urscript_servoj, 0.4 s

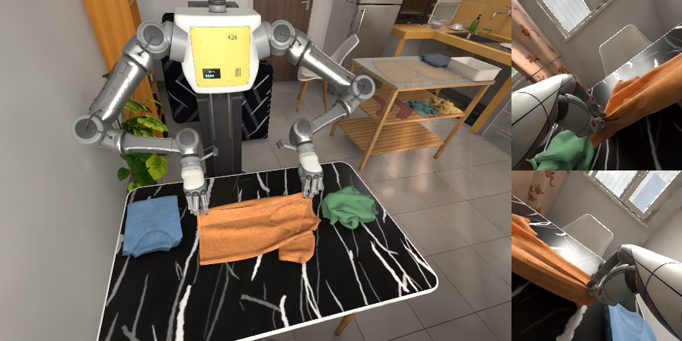R joints 33 46 -71 121 -11 -78 88, 574 -142 823, 31 1 -95, 95 -1 31, 0, tips 17 44 134, 26 57 136, 2 54 135, -11 49 130. L joints 35 61 -76 123 -10 -67 96, 575 229 823, 31 0 -95, -95 0 -31, 0, tips 17 -39 135, 26 -53 136, 8 -55 137, -11 -51 132. Torso joints 717. Base. Camera 1094 -113 1461, -71 20 -67, 23 97 4
servoj([0.5787, 0.7976, -1.2421, 2.1185, -0.1904, -1.3658, 1.5405]) # right
rq_move(255) # right
set_thumb([0.017, 0.044, 0.134]) # right
set_index([0.026, 0.057, 0.136]) # right
set_middle([0.002, 0.054, 0.135]) # right
set_ring([-0.011, 0.049, 0.130]) # right
servoj([0.6089, 1.0641, -1.3207, 2.1466, -0.1816, -1.1669, 1.6757]) # left
rq_move(255) # left
set_thumb([0.017, -0.039, 0.135]) # left
set_index([0.026, -0.053, 0.136]) # left
set_middle([0.008, -0.055, 0.137]) # left
set_ring([-0.011, -0.051, 0.132]) # left
set_torso([0.717])
set_base([0.000, 0.000, 0.0000])

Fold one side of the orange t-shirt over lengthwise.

servoj([0.4810, 0.7843, -1.2906, 2.0990, -0.3783, -1.3462, 1.5957]) # right
set_thumb([0.023, 0.087, 0.108]) # right
set_index([0.019, 0.030, 0.122]) # right
set_middle([0.006, 0.042, 0.127]) # right
set_ring([-0.011, 0.052, 0.132]) # right
servoj([0.4975, 1.0441, -1.3433, 2.1237, -0.3816, -1.1625, 1.7479]) # left
set_thumb([0.024, -0.087, 0.107]) # left
set_index([0.017, -0.027, 0.121]) # left
set_middle([0.005, -0.037, 0.127]) # left
set_ring([-0.011, -0.052, 0.132]) # left
set_base([0.000, 0.000, -0.0003])
